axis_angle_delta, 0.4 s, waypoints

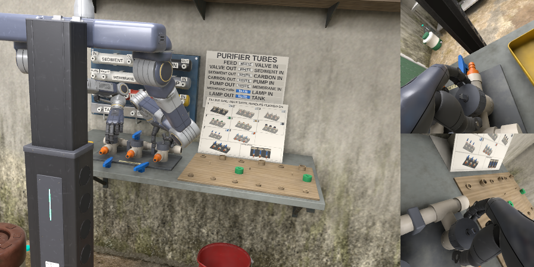R 491 -129 86, 0 0 -100, 56 -83 0, 64, tips 15 7 125, 24 86 126, 6 86 126, -10 40 66, -21 39 60. L 488 120 84, 0 0 -100, 97 25 0, 64, tips 15 -7 124, 24 -86 126, 6 -86 126, -10 -40 66, -22 -39 59. Base. Camera -1054 -605 582, 95 19 -26, 21 -97 7

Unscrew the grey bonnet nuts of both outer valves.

right position: 0.0 0.1 0.0; rotation: -0.05 0.04 1.00 0.2; gripper: 5.4; thumb: 0.0 0.5 0.0; index: 0.0 -0.4 0.0; middle: 0.1 -0.5 0.0; ring: 0.0 0.0 0.0; little: 0.0 0.0 -0.1
left position: 0.0 0.1 0.0; gripper: 5.4; thumb: 0.0 -0.5 0.0; index: 0.0 0.4 0.0; middle: 0.1 0.5 0.0; ring: 0.0 0.0 0.0; little: 0.0 0.0 0.0
base: 0.0 0.0 0.0
